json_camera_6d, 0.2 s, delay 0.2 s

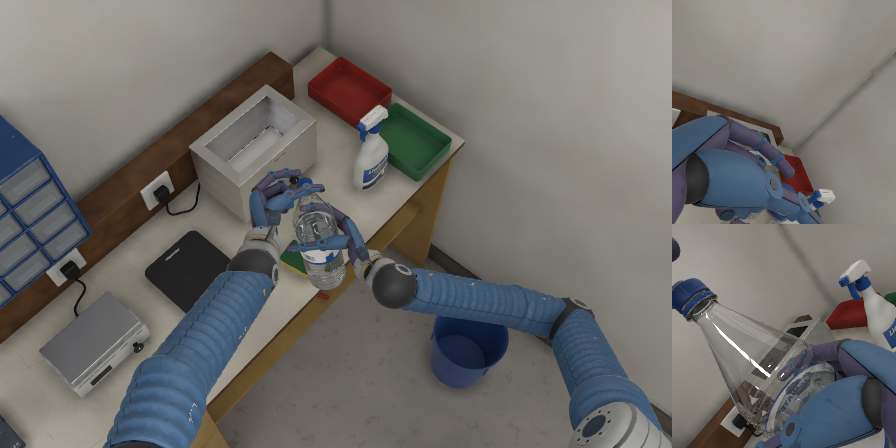R -74 17 1382, -97 -8 22, 20 -78 59, 80, tips 14 -3 146, 23 97 142, 5 88 143, -11 94 138. L -58 -79 1263, 71 -48 51, 70 53 -49, 27, tips 16 -10 144, 15 -71 143, 7 -34 76, -9 -32 70. Camera 2272, 1 -51 -86
{"right": {"position": [-0.074, 0.017, 1.382], "rotation": [-0.125, -0.618, -0.776, 0.201, -0.782, 0.590], "gripper": 0.080, "thumb": [0.014, -0.003, 0.146], "index": [0.023, 0.097, 0.142], "middle": [0.005, 0.088, 0.143], "ring": [-0.011, 0.094, 0.138]}, "left": {"position": [-0.058, -0.079, 1.263], "rotation": [0.034, -0.703, -0.711, 0.699, 0.525, -0.486], "gripper": 0.027, "thumb": [0.016, -0.010, 0.144], "index": [0.015, -0.071, 0.143], "middle": [0.007, -0.034, 0.076], "ring": [-0.009, -0.032, 0.070]}}

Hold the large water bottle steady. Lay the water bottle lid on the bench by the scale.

{"right": {"position": [-0.073, 0.017, 1.381], "rotation": [-0.150, -0.575, -0.804, 0.191, -0.815, 0.548], "gripper": 0.066, "thumb": [0.017, 0.021, 0.148], "index": [0.023, 0.079, 0.144], "middle": [0.006, 0.076, 0.140], "ring": [-0.010, 0.087, 0.137]}, "left": {"position": [-0.067, -0.077, 1.223], "rotation": [0.312, -0.665, -0.678, 0.618, 0.685, -0.386], "gripper": 0.026, "thumb": [0.015, -0.011, 0.144], "index": [0.015, -0.071, 0.143], "middle": [0.007, -0.034, 0.079], "ring": [-0.009, -0.032, 0.070]}}
